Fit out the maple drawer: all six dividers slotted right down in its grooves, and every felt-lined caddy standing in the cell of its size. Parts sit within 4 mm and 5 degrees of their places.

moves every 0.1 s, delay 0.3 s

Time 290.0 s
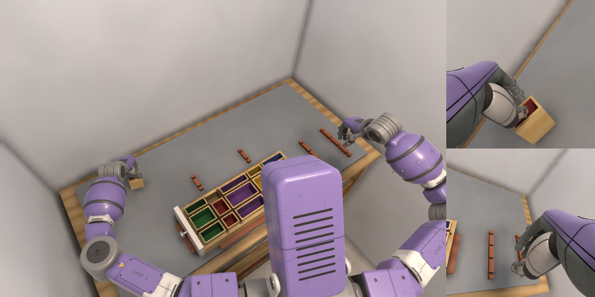C554 R607708408500600500491500600016t514534624i521567625m504562625r490540566e654684328 L412755402500600500508500400000t517455621i521440624m504444622r490460566e423698304

L526461493500497500500
L543467489501495499500
L556478485501494499500
L561489483501493499500
L564496483501493499500e499496497
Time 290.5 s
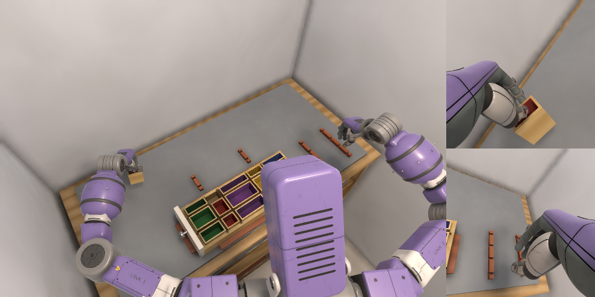C554 R607708408500600500491500600016t514534624i521567625m504562625r490540566e654684328 L419739400500600501511501401000t517455621i521440624m504445622r490460566e421693300

L563499483501493499500
L564499483501493499500
L564499483501493499500
L564499483501493499500
L562501483501493499500e513499531
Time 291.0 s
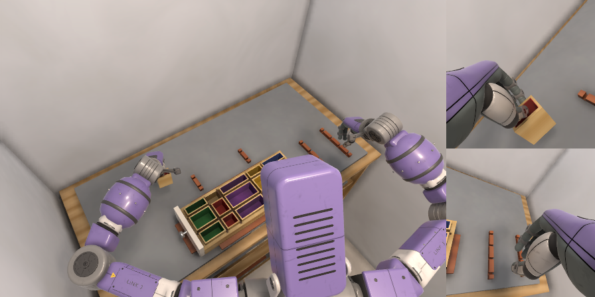C554 R607708408500600500491500600016t514534624i521567625m504562625r490540566e654684328 L450735391500600504523503403000t517455621i521440624m504445622r490460566e421692299

L556503485501493499500e516499534
L550505487501494499500e517501533
L535508491
L521508495500498500500
L509507497
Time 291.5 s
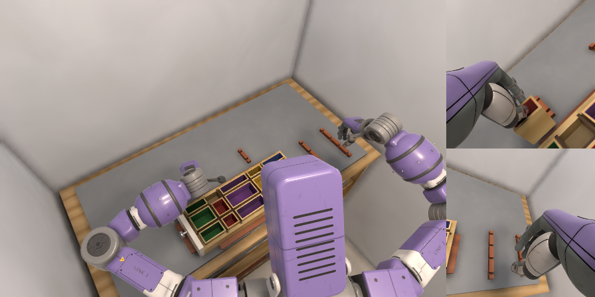C554 R607708408500600500491500600016t514534624i521567625m504562625r490540566e654684328 L481735382501600507535506407000t517455621i521440624m504445622r490460566e428692314

hold
hold
hold
L499500501501502498500
L497502500504504494500
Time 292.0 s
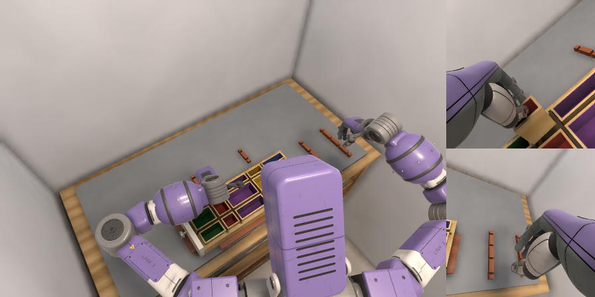C554 R607708408500600500491500600016t514534624i521567625m504562625r490540566e654684328 L489738380500600507537506408000t517455621i521440624m504445622r490460566e430694318

L497504499506504493500
L498505499504503496500
L500505500
L500506501
L500506500
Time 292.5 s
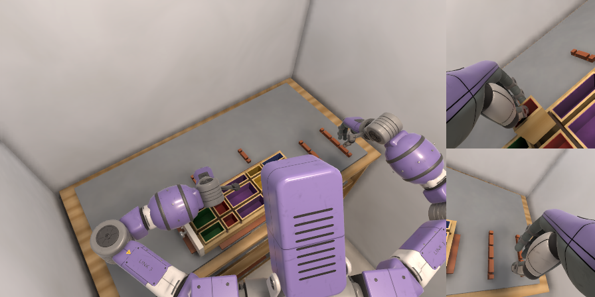C554 R607708408500600500491500600016t514534624i521567625m504562625r490540566e654684328 L488739380508599512534509406000t517455621i521440624m504445622r490460566e427695312

L500506500
L500506500
L500507500
L500506500
L500506500
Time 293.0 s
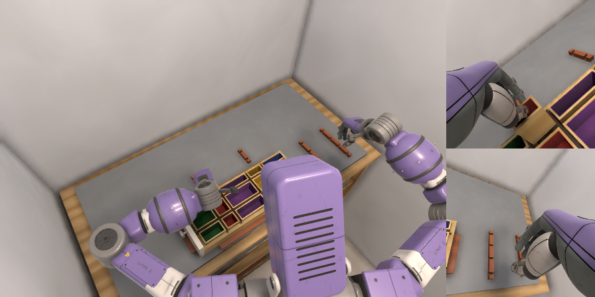C554 R607708408500600500491500600016t514534624i521567625m504562625r490540566e654684328 L488742380508599512533509406000t517455621i521440624m504445622r490460566e427697312

L498504500
L497504500
L498504500501500502500
L501505499502500503500
L504505499502500504500
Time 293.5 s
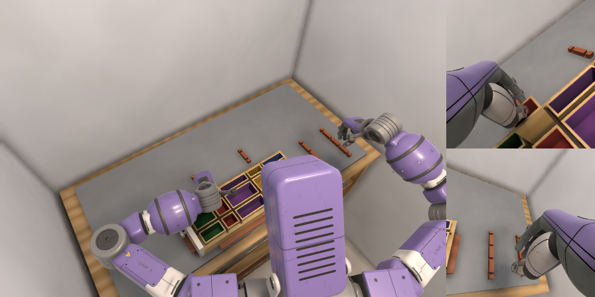C554 R607708408500600500491500600016t514534624i521567625m504562625r490540566e654684328 L488745380508599512533509406000t517455621i521440624m504445622r490460566e427698312

L504505499502500505500
L504505499502500505500
L503505499
L501506499
L501506499500500501500
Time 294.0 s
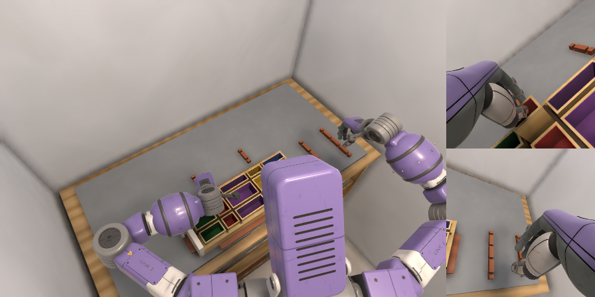C554 R607708408500600500491500600016t514534624i521567625m504562625r490540566e654684328 L488747380502599515532514406000t517455621i521440624m504445622r490460566e428700314

L501506500e502499503
L501506500
L500506500
L500506499
L500506500
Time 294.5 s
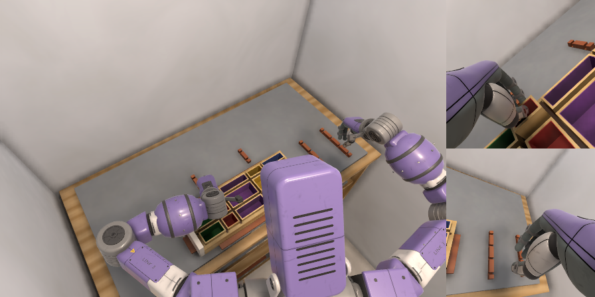C554 R607708408500600500491500600016t514534624i521567625m504562625r490540566e654684328 L489750380499599516532516407000t517455621i521440624m504445622r490460566e429700315

L501506500500500501500
L501506500
L500505500
L500503500
hold
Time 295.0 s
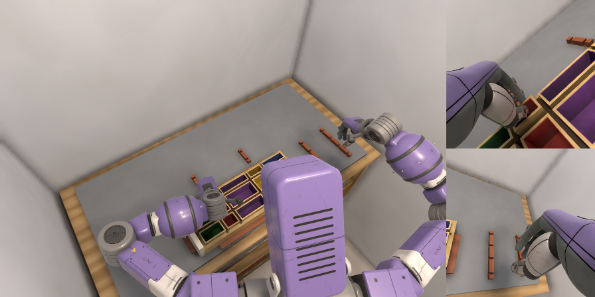C554 R607708408500600500491500600016t514534624i521567625m504562625r490540566e654684328 L489753380498599516532516407000t517455621i521440624m504444622r490460566e430702316

hold
Lt498505500i500497500m500496500
Li499497500
Lt499505500i499497500m501496500
Lt499504500i499497500m500496500
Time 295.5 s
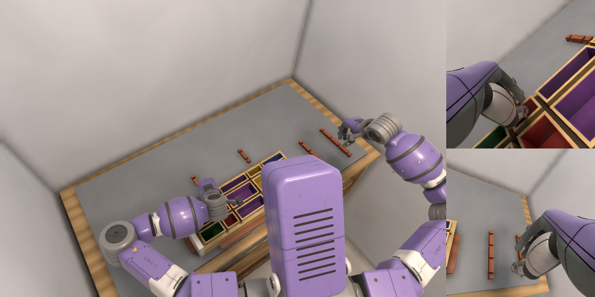C554 R607708408500600500491500600016t514534624i521567625m504562625r490540566e654684328 L489754380498599516532516407000t517456621i521440624m504444622r490460566e430702316

Lt499504502i500496500m500496501
Lt499502501i501496500
Lt499501502i501497500m500499501
Lt500500502
Lt501500502
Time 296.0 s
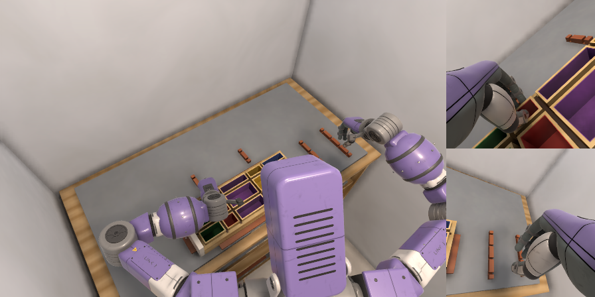C554 R607708408500600500491500600016t514534624i521567625m504562625r490540566e654684328 L489754380498599516532516407012t515462622i521434624m504437623r490460566e430702316

Lt502500501
Lt501500499
Lt499500499
Lt499502499
L500496500
L500491500t499504500
L500484500501500500500t500501500
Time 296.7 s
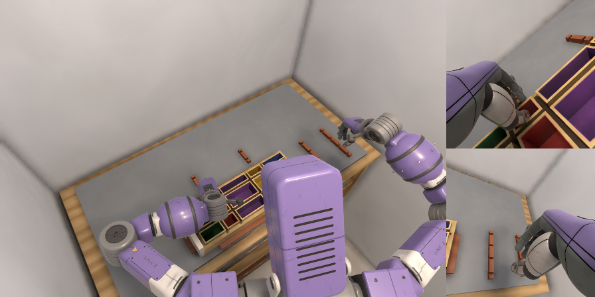C554 R607708408500600500491500600016t514534624i521567625m504562625r490540566e654684328 L489754380498599516532516407012t515462623i521432624m504437623r490460566e430702316

L500481499t500499500
L500483500t499500501i500500501m500501501
L500487500t499501501
L500493500t499502501m500501501
hold
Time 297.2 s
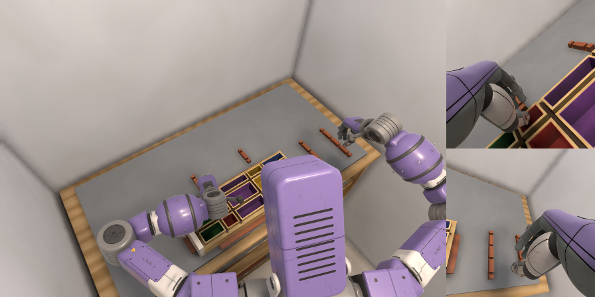C554 R607708408500600500491500600016t514534624i521567625m504562625r490540566e654684328 L489747380498599517532516407014t515464623i521432625m504437624r490460566e429700316

hold
L493493502t501507500i502501500m502495500
L484485504t501513500i502496500m502490500
L473474507t501517500i502490500m502485500
L465468509499500500500t500518500i501485500m501483500e487481477
L461464510t500513500i500488500
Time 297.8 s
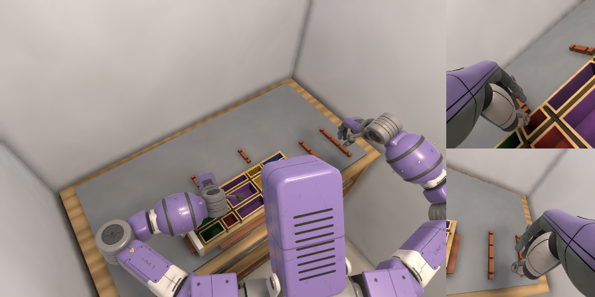C554 R607708408500600500491500600016t514534624i521567625m504562625r490540566e654684328 L487743380498599517532516407021t514470624i522432625m505435625r490460566e428697313

L463468509m500494500
L470479507
L479491505
L490498503
hold
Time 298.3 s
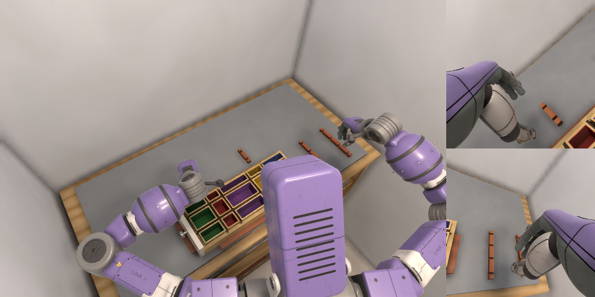C554 R607708408500600500491500600016t514534624i521567625m504562625r490540566e654684328 L470728385498599516532516407059t515490624i523416625m506416625r490460566e422691302

L500500500
hold
Rt501495500i503499500m502503500
Rt501489500i503504500m502509500
Rt501484500i502510500m502514500
Rt501483500i500514500m501516500
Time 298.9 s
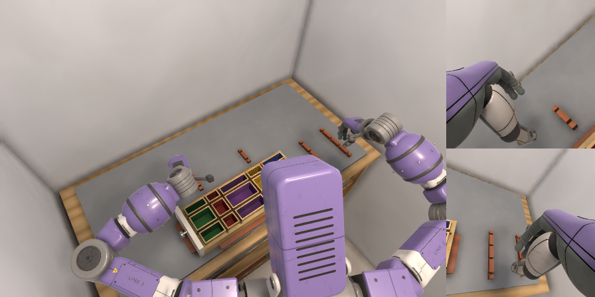C554 R607708408500600500491500600016t514533624i521567625m504562626r490540566e654684328 L466727386498599516532516407060t515491624i523416625m506416625r490460566e421690301

hold
hold
hold
hold
hold
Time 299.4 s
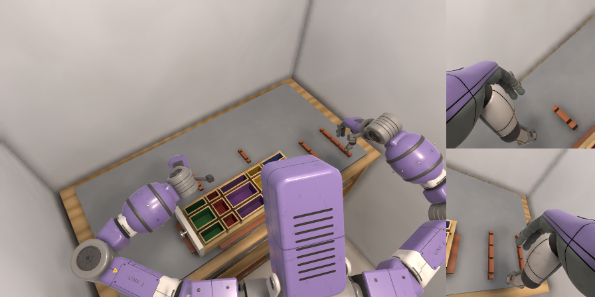C554 R607708408500600500491500600053t515513624i523581625m507581626r490540566e654684328 L466727386498599516532516407060t515491624i523416625m506416625r490460566e421690301

hold
hold
hold
hold
R499500500
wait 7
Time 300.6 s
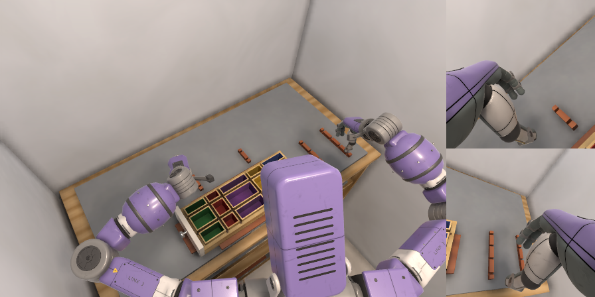C554 R607708408500600500491500600055t515512624i523581625m507582626r490540566e654684328 L466727386498599516532516407060t515491624i523416625m506416625r490460566e421690301

hold
hold
hold
hold
hold
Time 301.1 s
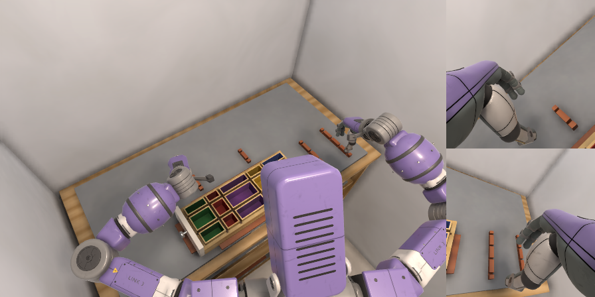C554 R607708408500600500491500600055t515512624i523581625m507582626r490540566e654684328 L466727386498599516532516407060t515491624i523416625m506416625r490460566e421690301

done
